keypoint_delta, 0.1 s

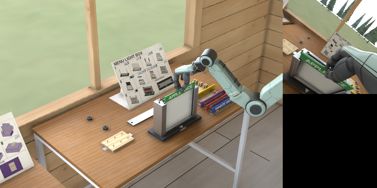R 201 1089 1847, -8 100 3, -71 -8 70, 1, tips 20 45 149, 31 65 150, 8 65 150, -13 51 67. Base. Camera 1344, 0 52 85, 100 1 0

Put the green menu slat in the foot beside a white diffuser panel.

R500506500497500503503501497t500512496i499495498m500494497r500499501 B500500500
